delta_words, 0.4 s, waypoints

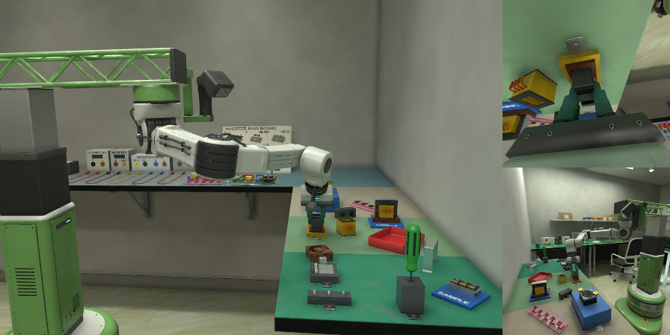R 199 380 1255, 6 89 45, -99 0 13, 29. Base. Camera 1275, 0 16 99, 100 2 0

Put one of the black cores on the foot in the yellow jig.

R down 8 open 11 B500500500
